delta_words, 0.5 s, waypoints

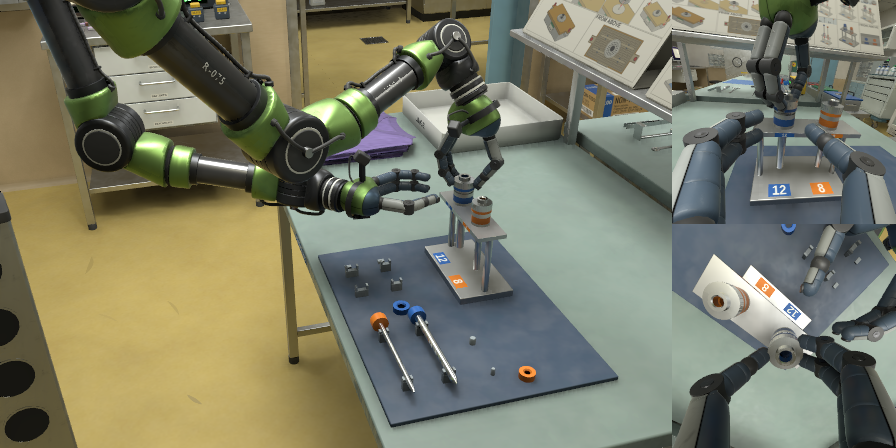R 218 550 1109, -6 100 -3, -86 -3 50, 28, tips 0 -23 144, 12 23 146, -12 22 146. L 146 569 1100, 99 0 14, 14 0 -99, 45, tips 0 32 146, 12 -30 147, -12 -30 146. Base. Camera 735, -1 50 87, 100 2 0

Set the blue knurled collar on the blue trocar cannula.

R right 1 up 10 near 1 cw 21 tipright 1 close 15t500520492i500480493m500484495 L right 9 down 1 ccw 1 open 1t500500500i500500500m500500501 B500500500
